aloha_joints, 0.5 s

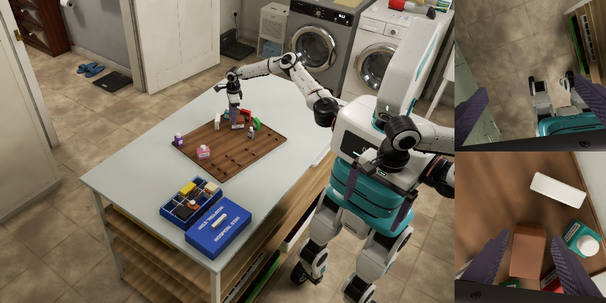R joints 68 117 -110 60 -59 63 -33, 21 -784 68, 0 0 -100, -55 -83 0, 63. L joints 154 22 -126 79 -34 100 -138, 412 156 483, 0 0 -100, 0 -100 0, 128. Torso joints 388. Base. Camera 1139 378 1259, -51 -55 -66, -74 67 1
[2.696, 0.387, -2.207, 1.376, -0.591, 1.750, -2.408, 1.00, 1.195, 2.048, -1.915, 1.039, -1.033, 1.102, -0.583, 0.49, 0.388, 0.000, 0.000, 0.000]

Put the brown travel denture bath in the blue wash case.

[2.696, 0.387, -2.207, 1.376, -0.591, 1.750, -2.408, 1.00, 1.208, 2.037, -1.942, 1.033, -1.024, 1.085, -0.595, 0.18, 0.388, 0.000, 0.000, 0.000]
